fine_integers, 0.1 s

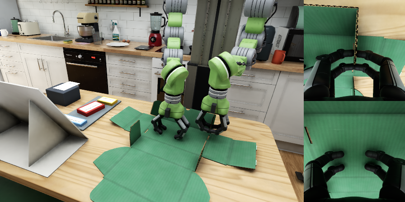R 545 -25 861, 1 1 -100, 2 100 1, 45, tips 18 -30 131, 18 32 131, -18 32 131, -18 -32 131. L 507 121 901, -1 0 -100, 2 100 0, 0, tips 18 7 129, 18 -7 131, -18 -5 129, -18 5 129. Base. Camera 1143 163 1309, -82 -37 -44, -43 90 3
54459,-2537,86111,298,31278,128,4538,1841,-2962,13089,1842,3176,13077,-1842,3243,13112,-1842,-3245,13073,50661,12138,90067,-350,-31285,16,0,1805,716,12876,1842,-690,13051,-1842,-548,12911,-1842,477,12883,0,0,0

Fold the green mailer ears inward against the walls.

54053,-2771,84925,274,31381,32,5223,1842,-3207,13193,1842,3520,13336,-1842,3390,13211,-1842,-3544,13252,52231,12042,88065,-302,-31373,3,0,1822,-770,11818,1842,1784,11046,-1842,1744,11082,-1842,-1747,11150,1,-23,-3
